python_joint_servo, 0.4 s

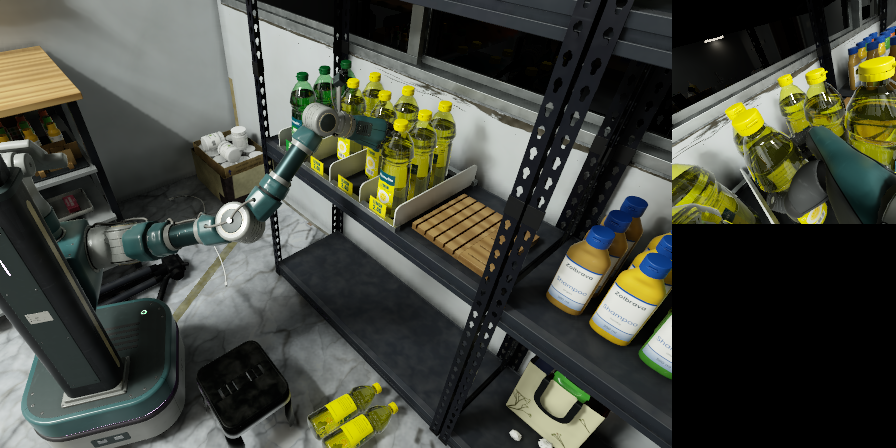R joints 56 119 -16 50 -121 68 -101, 95 -886 821, 67 -52 -53, -60 -80 2, 62, tips 14 14 125, 20 91 127, 3 90 125, -13 89 122, -28 92 108. Torso joints 96. Base. Camera -889 -469 1360, 74 -22 -64, -27 -96 1
arm.servo_j([0.979, 2.073, -0.279, 0.870, -2.113, 1.185, -1.755])
arm.gripper.move(0.062)
arm.move_thumb(0.014, 0.014, 0.125)
arm.move_index(0.020, 0.091, 0.127)
arm.move_middle(0.003, 0.090, 0.125)
arm.move_ring(-0.013, 0.089, 0.122)
arm.move_little(-0.028, 0.092, 0.108)
torso.move(0.096)
base.move(0.000, 0.000, 0.000)

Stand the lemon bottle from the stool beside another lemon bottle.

arm.servo_j([1.008, 2.071, -0.305, 0.886, -2.120, 1.182, -1.751])
arm.gripper.move(0.048)
arm.move_thumb(0.015, 0.019, 0.124)
arm.move_index(0.020, 0.089, 0.127)
arm.move_middle(0.003, 0.088, 0.125)
arm.move_ring(-0.013, 0.088, 0.122)
arm.move_little(-0.028, 0.091, 0.108)
